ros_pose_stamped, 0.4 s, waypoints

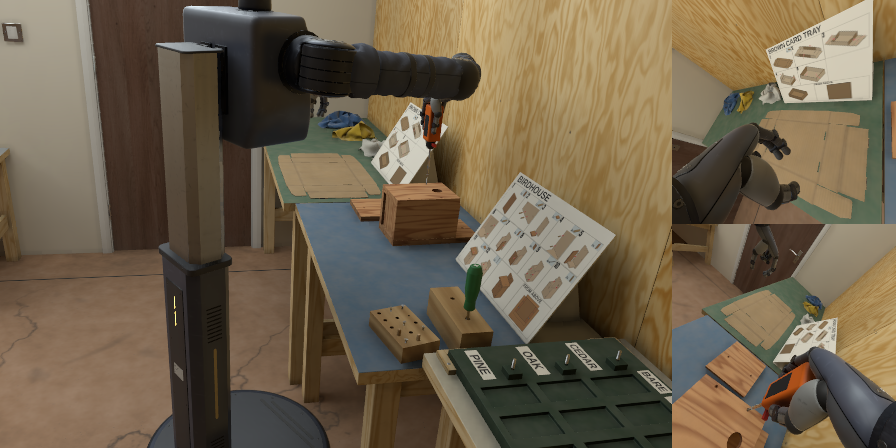R 668 -18 327, -2 1 -100, 39 92 0, 36, tips 15 21 124, 20 72 126, 4 72 125, -13 72 121, -28 68 109. L 601 433 286, -6 0 -100, -96 -27 6, 40, tips 15 -19 124, 24 -74 125, 7 -75 126, -10 -40 66, -22 -39 59. Base. Camera -699 -1107 723, 63 68 -39, 75 -66 6
right_pose: {position: {x: 0.6685, y: -0.0185, z: 0.3266}, orientation: {x: -0.201, y: -0.979, z: -0.001, w: 0.008}}
right_gripper: {position: 0.0358}
right_thumb: {thumb_x: 0.0150, thumb_y: 0.0212, thumb_z: 0.1242}
right_index: {index_x: 0.0201, index_y: 0.0720, index_z: 0.1256}
right_middle: {middle_x: 0.0039, middle_y: 0.0720, middle_z: 0.1253}
right_ring: {ring_x: -0.0126, ring_y: 0.0717, ring_z: 0.1213}
right_little: {little_x: -0.0281, little_y: 0.0681, little_z: 0.1091}
left_pose: {position: {x: 0.6009, y: 0.4334, z: 0.2858}, orientation: {x: 0.798, y: -0.602, z: -0.024, w: 0.020}}
left_gripper: {position: 0.0397}
left_thumb: {thumb_x: 0.0151, thumb_y: -0.0195, thumb_z: 0.1245}
left_index: {index_x: 0.0237, index_y: -0.0737, index_z: 0.1252}
left_middle: {middle_x: 0.0066, middle_y: -0.0746, middle_z: 0.1256}
left_ring: {ring_x: -0.0098, ring_y: -0.0405, ring_z: 0.0661}
left_little: {little_x: -0.0216, little_y: -0.0393, little_z: 0.0593}
base: {forward: 0.0000, left: 0.0000, turn_left: 0.000}

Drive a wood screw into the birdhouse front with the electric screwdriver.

right_pose: {position: {x: 0.6687, y: -0.0192, z: 0.3084}, orientation: {x: -0.201, y: -0.979, z: -0.001, w: 0.007}}
right_gripper: {position: 0.0213}
right_thumb: {thumb_x: 0.0150, thumb_y: 0.0563, thumb_z: 0.1122}
right_index: {index_x: 0.0200, index_y: 0.0496, index_z: 0.1184}
right_middle: {middle_x: 0.0047, middle_y: 0.0608, middle_z: 0.1211}
right_ring: {ring_x: -0.0121, ring_y: 0.0661, ring_z: 0.1200}
right_little: {little_x: -0.0280, little_y: 0.0680, little_z: 0.1091}
left_pose: {position: {x: 0.6002, y: 0.4332, z: 0.2864}, orientation: {x: 0.798, y: -0.602, z: -0.017, w: 0.017}}
left_gripper: {position: 0.0407}
left_thumb: {thumb_x: 0.0151, thumb_y: -0.0190, thumb_z: 0.1244}
left_index: {index_x: 0.0237, index_y: -0.0739, index_z: 0.1252}
left_middle: {middle_x: 0.0065, middle_y: -0.0747, middle_z: 0.1256}
left_ring: {ring_x: -0.0098, ring_y: -0.0405, ring_z: 0.0663}
left_little: {little_x: -0.0216, little_y: -0.0394, little_z: 0.0590}
base: {forward: 0.0002, left: 0.0000, turn_left: 0.001}
